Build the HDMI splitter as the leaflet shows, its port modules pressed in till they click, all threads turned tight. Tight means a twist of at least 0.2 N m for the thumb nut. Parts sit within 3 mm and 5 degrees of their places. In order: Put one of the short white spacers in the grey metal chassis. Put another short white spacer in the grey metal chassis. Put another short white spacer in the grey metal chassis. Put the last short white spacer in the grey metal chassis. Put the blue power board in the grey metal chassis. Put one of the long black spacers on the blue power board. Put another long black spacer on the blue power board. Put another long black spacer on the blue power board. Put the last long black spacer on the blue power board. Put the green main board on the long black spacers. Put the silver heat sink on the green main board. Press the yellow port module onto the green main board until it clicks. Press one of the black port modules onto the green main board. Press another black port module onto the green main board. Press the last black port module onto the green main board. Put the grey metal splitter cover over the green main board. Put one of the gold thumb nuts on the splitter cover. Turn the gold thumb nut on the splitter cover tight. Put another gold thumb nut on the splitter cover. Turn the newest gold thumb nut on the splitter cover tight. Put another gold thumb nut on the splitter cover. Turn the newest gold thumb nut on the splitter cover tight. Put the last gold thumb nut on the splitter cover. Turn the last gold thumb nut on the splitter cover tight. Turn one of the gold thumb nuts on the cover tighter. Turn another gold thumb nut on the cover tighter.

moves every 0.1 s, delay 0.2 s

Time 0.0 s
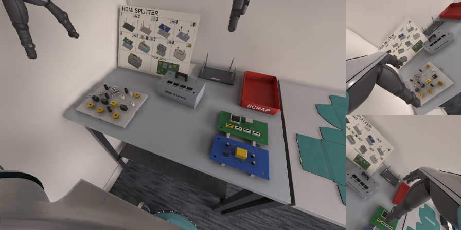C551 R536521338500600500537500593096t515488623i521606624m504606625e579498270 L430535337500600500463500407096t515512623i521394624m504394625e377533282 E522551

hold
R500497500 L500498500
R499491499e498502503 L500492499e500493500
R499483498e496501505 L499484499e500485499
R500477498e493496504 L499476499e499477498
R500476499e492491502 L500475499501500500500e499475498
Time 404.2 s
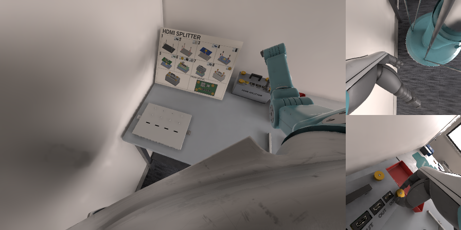C557 R629629375500600500599500485013t513528624i516567626m507545563e588582306 L450706193531570436528429435096t515512623i521394624m504394625e451596166 E474557

Rt501497500i499504499m500499506
Rt501499500i499501500m499500506
Ri499499500m499500506
Rm500500505
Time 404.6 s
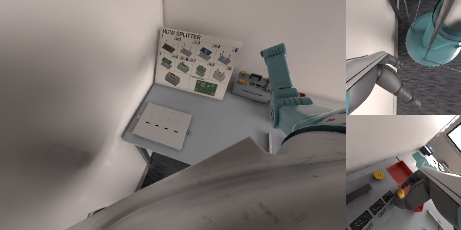C557 R629629375500600500599500485019t514523624i516572625m507544568e588582306 L450706193531570436528429435096t515512623i521394624m504394625e451596167 E474557

Ri500499500m500499503
Rm500500502
Ri500499500
R500498500
R500490500
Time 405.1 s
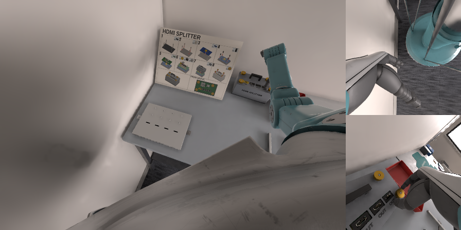C557 R629629375500600500599500485019t515523624i515571626m506543574e588582306 L450706193531570436528429435096t515512623i521394624m504394625e451596167 E474557

R500483500500499500500
R500483501500493500500
R500487502500487500500e512501490
R501492505500483500500
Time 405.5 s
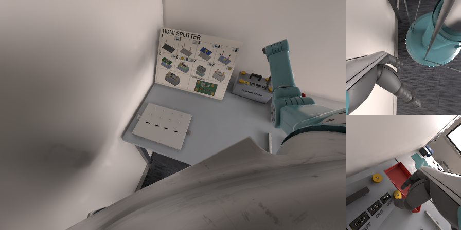C557 R629624375500600501599500487019t515523624i515571626m506544574e589582306 L450706193531570436528429435096t515512623i521394624m504394625e451596166 E474557

R501495506500481500500
R501497506500481501500
R501498506500481500500
R501499507500482500500
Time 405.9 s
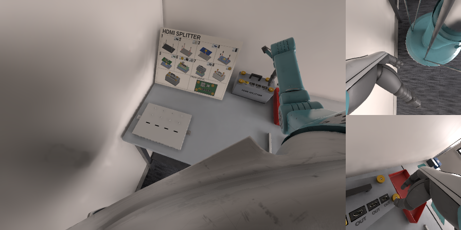C557 R629621376500600500600500508019t515523624i515571626m506544574e594583302 L450706193531570436528429435096t515512623i521394624m504394625e451596167 E474557

R501499507500482500500
R501499507500482500500
R501499507500481500500
R502499507500481500500
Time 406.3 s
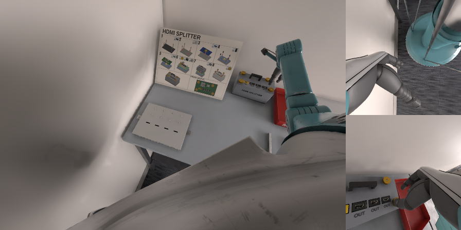C557 R630621380500600500593500538019t515523624i515571626m506544574e597583298 L450706193531570436528429435096t515512623i521394624m504394625e451596167 E474557

R502499507500481500500
R501500507500482501500
R501500507500482501500
R501500507501482500500
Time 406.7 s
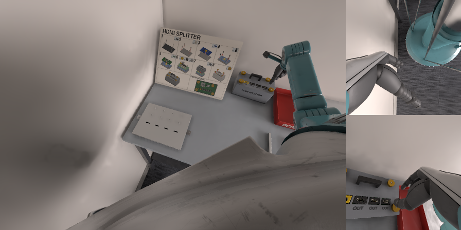C557 R631620383500600499579500562019t515523624i515571626m506544574e601581296 L450706193531570436528429435096t515512623i521394624m504394625e451596167 E474557

R501501507501481500500
R501500507500481500500
R502500507500482500500
R501501507500482500500
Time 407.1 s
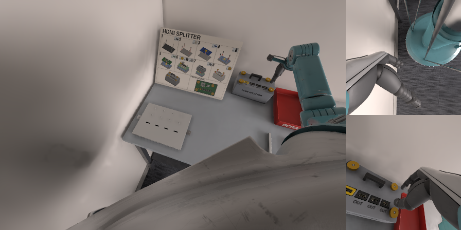C557 R631620385500600500562500579019t515523624i515571626m506544574e604579294 L450706193531570436528429435096t515512623i521394624m504394625e451596167 E474557

R501502507500482500500
R501502506500481500500
R501501506500481500500
R501501506500482500500
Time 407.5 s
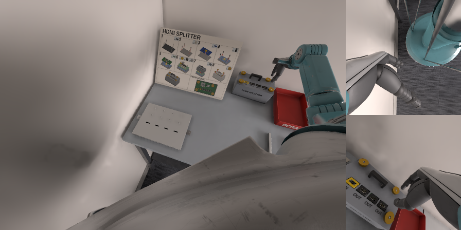C557 R631621388500600499536501593019t515523624i515571626m506544574e606576296 L450706193531570436528429435096t515512623i521394624m504394625e451596167 E474557

R501501506500482500500
R501502506500484500500
R501502505500486500500
R501501504500490500500
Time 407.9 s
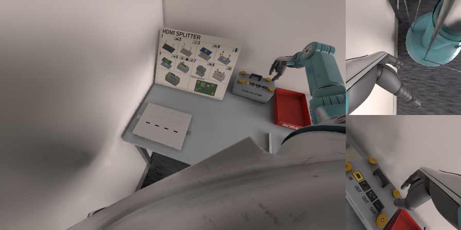C557 R632621391500600499510501600019t515523624i515571626m506544574e607572299 L450706193531570436528429435096t515512623i521394624m504394625e451596167 E474557

R500501503500493500500
hold
hold
R500500499500500500500
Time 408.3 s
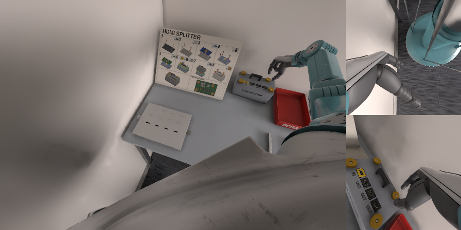C557 R632622393500600499496501600019t515523624i515571626m506544574e606568304 L450706193531570436528429435096t515512623i521394624m504394625e451596167 E474557

hold
hold
R501502501500505500500
R501504501500510500500
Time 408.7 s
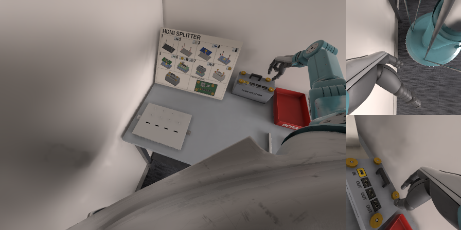C557 R632622392500600499496501600019t515523624i515571626m506544574e606568304 L450706193531570436528429435096t515512623i521394624m504394625e451596167 E474557

R501506501500514500500
R501507501501515500500
R500508501501514500500
R500510501500510500500
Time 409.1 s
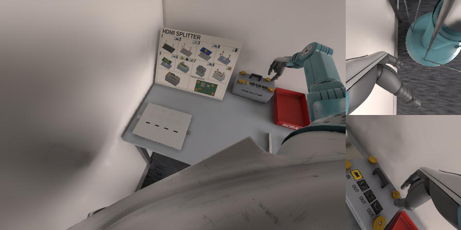C557 R632623393500600499509501600019t515523624i515571626m506544574e605570303 L450706193531570436528429435096t515512623i521394624m504394625e451596167 E474557

R500511500500506500500
R500511500
R501507500
hold
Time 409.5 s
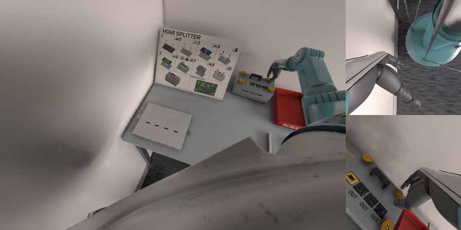C557 R632628393500600500524500597019t515523624i515571626m506544574e604572302 L450706193531570436528429435096t515512623i521394624m504394625e451596166 E474557

R500500500
hold
Rt501502500i500497500
Rt501504500i500494500
Rt500504500
Rt500504500i500494500
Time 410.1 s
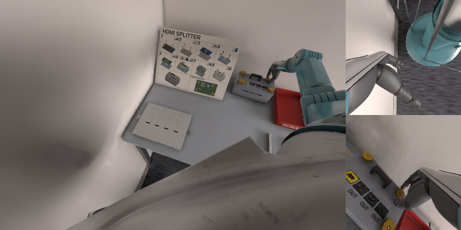C557 R633629393500600500524500597017t515524624i515569626m506544574e603573303 L450706193531570436528429435096t515512623i521394624m504394625e451596167 E474557

Rt500504500i500499499
Ri500499499
Rt500503499i501493498
Rt501512496i502482495m500500498
Rt502521493i504474491m500500497
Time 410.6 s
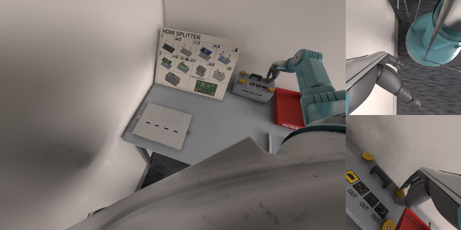C557 R633629393500600500524500597011t515528624i515566625m506544574e603573303 L450706193531570436528429435096t515512623i521394624m504394625e451596167 E474557

Rt503524492i505473490m500500497
R499500499500501500500m500500497
R499500499500506500500m500500497
R499500499500512500500t505523491m500500497
R499499500500515500500t510522491i490480490m500500497
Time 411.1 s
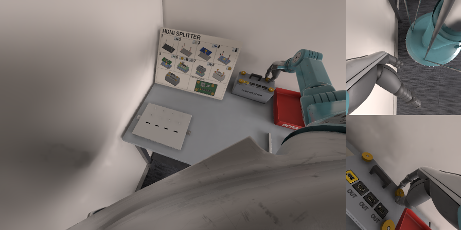C557 R633629393500600500524500597008t515530624i524562625m506544571e603573302 L450706193531570436528429435096t515512623i521394624m504394625e451596166 E474557

R501499500500515500500
R503499500500515499500t507519493i492482491m500500497
R505499499500516499500t503519493i502478490m500500497
R502499499500516500500t500520493i504477490m500500497
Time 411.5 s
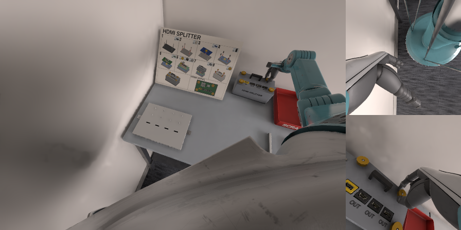C557 R632629393499600500542500591004t513532623i518560625m506544567e602575301 L450706193531570436528429435096t515512623i521394624m504394625e451596166 E474557

R502499498500515500500
R502499499500510499500t500520493i502478490m500501498
Rt501522492i498480491
hold
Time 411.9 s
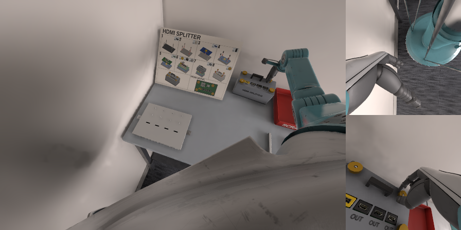C557 R632629393499600501559500581004t513532623i520558624m506544564e600577303 L450706193531570436528429435096t515512623i521394624m504394625e451596166 E474557

hold
Rt502519494i501481492
Rt501513496i500487495
Rt501509498i499491497
Rt501507499i497494498
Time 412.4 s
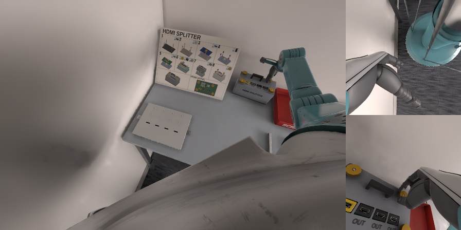C557 R632629393500600501564499577004t509532623i520557624m506545562e599577303 L450706193531570436528429435096t515512623i521394624m504394625e451596166 E474557

R504500497499500500500t502505499i498495498
R504500497t503504500i499496499
Rt504503500i500496499m500500501
R503499497t503502499i500497499
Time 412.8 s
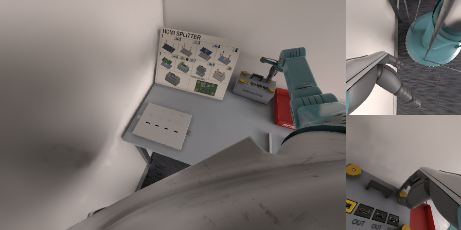C557 R632629393499600501564500577006t509531623i517559625m506545562e599577303 L450706192531570436528429435096t515512623i521394624m504394625e451596166 E474557

R502492498t500501500i500499500
R501484498500500500500t498500500i499500500m500500499
R501481499t498499500i500500499m500500499
R499484500t500496500i500505500m500500502
R499491502t503492500i500510500
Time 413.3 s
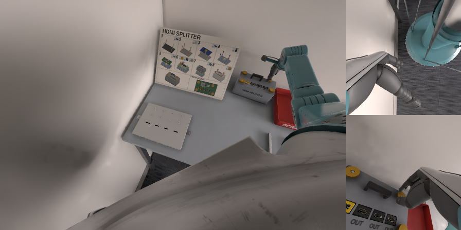C557 R632626393500600501564500577007t511530624i517560625m506545563e600576303 L450706193531570436528429435096t515512623i521394624m504394625e451596166 E474557

Rt504494500i499510500m500499507
Rm500500506
Rt502499500i499503500m500500506
R500500499m500500505
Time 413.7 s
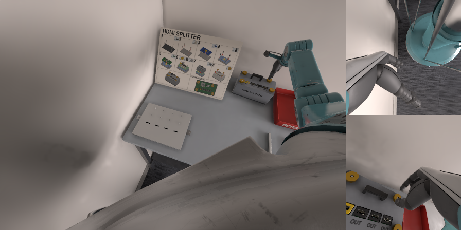C557 R632622394499600501564500577017t512524624i516568625m506544566e601575303 L450706193531570436528429435096t515512623i521394624m504394625e451596166 E474557

R502500498t501499501m500499504
R504500496m500500502
R505501495m500500501
R504501495499500500500
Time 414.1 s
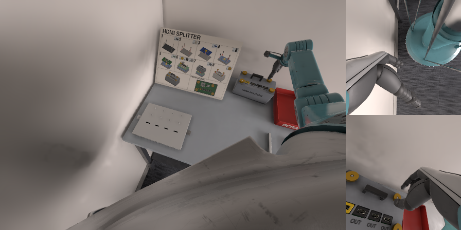C557 R632622393499600501564500577019t514523624i516571625m506544573e601575303 L450706193531570436528429435096t515512623i521394624m504394625e451596166 E474557

hold
hold
hold
R501509501
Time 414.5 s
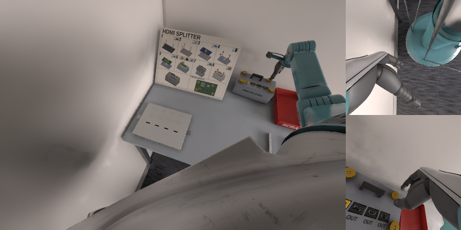C557 R633622392499600500564500577020t515522625i516571625m506544574e602575301 L450706193531570436528429435096t515512623i521394624m504394625e451596167 E474557

R501516501500500499500
R500518501
R500515501
R500509500
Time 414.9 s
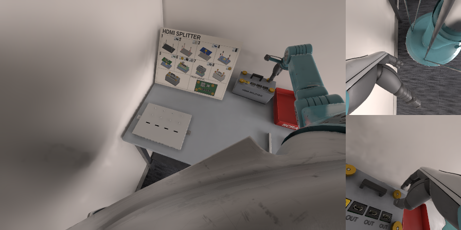C557 R634626392500600500564500577020t515522625i516571625m506544574e601576302 L450706193531570436528429435096t515512623i521394624m504394625e451596166 E474557

hold
hold
R500500500500488500500
R501500500500476500500
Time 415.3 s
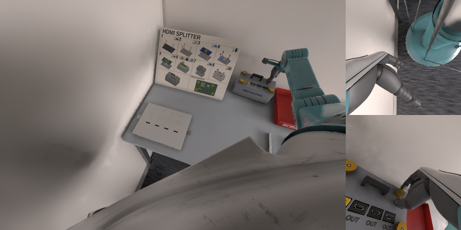C557 R634629392500600500564500577020t515522625i516571625m506544574e600577302 L450706193531570436528429435096t515512623i521394624m504394625e451596167 E474557

R502500500500471500500
R501500500500473500500
R500500500500483500500
hold
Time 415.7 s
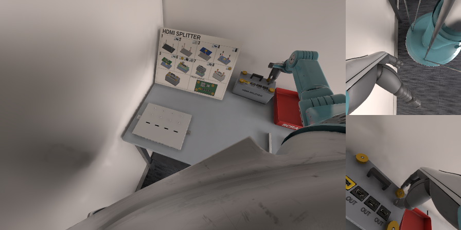C557 R634629392500600500536500593020t515523625i516571625m506544574e603575301 L450706193531570436528429435096t515512623i521394624m504394625e451596167 E474557

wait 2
R500500500
Rt500503499
Rt500506499i499496500
Rt500506500
Ri500496500
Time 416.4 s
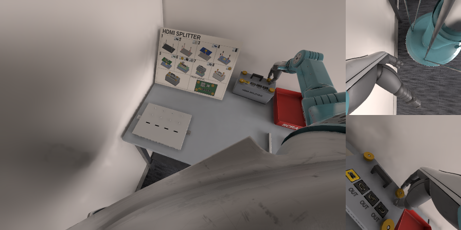C557 R634629392500600500527500596019t515523625i516571625m506544574e604573301 L450706193531570436528429435096t515512623i521394624m504394625e451596167 E474557

Rt500503500i500496500
Rt500504500i500496500
Rt500502499i500498499
Rt501511497i502490497m500500498
Rt502519494i503482494m500500497
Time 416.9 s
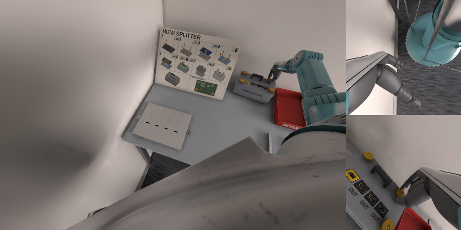C557 R634629392500600500527500596011t515529625i515567626m506544574e604573301 L450706193531570436528429435096t515512623i521394624m504394625e451596167 E474557

Rt502522492i503478492
Rm500500497
R499499500501504501500t503522492i504478492m500500497
R499499500501510501500t503523491i504476491m500500497
R499499501500514500500m500500497
R499499501500515500500m500500497
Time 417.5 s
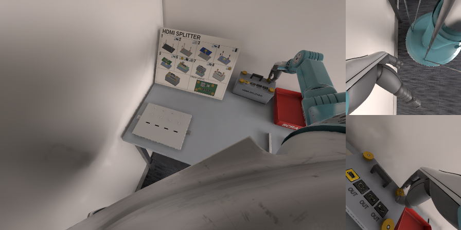C557 R634629392500600500528500596008t515531624i515565625m507544570e604574301 L450706193531570436528429435096t515512623i521394624m504394625e451596167 E474557

R498499501500516500500m500500497
R498499501500516500500
R498499502500516500500t506523492m500500497
R499499501500516500500
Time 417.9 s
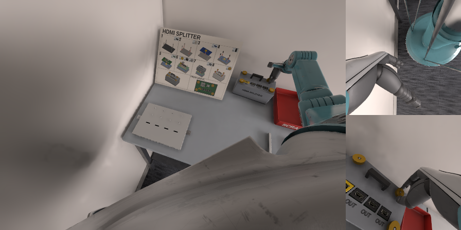C557 R634629392500600500548500588007t512532623i515564624m507544566e603575301 L450706193531570436528429435096t515512623i521394624m504394625e451596167 E474557

R499499501500511500500
R498499501501505500500t510523492i504478492m500501499
hold
R498499501500501500500
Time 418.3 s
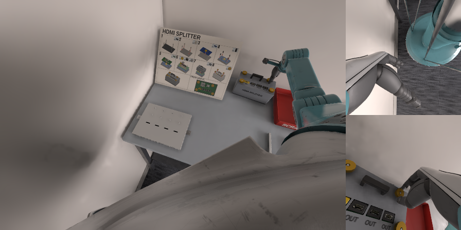C557 R634629392500600500564500577007t510532623i515564624m507544563e600576303 L450706193531570436528429435096t515512623i521394624m504394625e451596167 E474557

hold
hold
R498499502500506500500t511523491
R498499502500512500500
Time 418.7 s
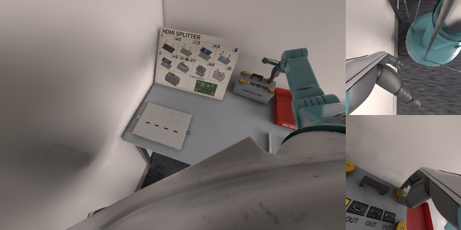C557 R634629392500600500566500575007t510532623i516564625m507545562e600577303 L450706193531570436528429435096t515512623i521394624m504394625e451596167 E474557

R497499502501515500500
R498499502501514500500t513524491i503479492
R498499502500509501500
R498499502500504500500
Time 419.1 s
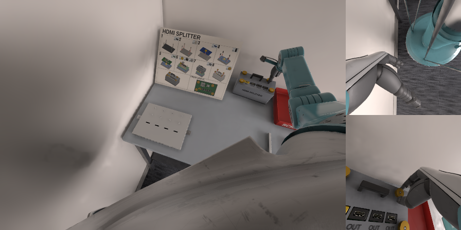C557 R634629392500600500573500568007t510532623i516564625m507545562e598577305 L450706193531570436528429435096t515512623i521394624m504394625e451596167 E474557

hold
hold
R499500502500506501500
R499500502500512501500
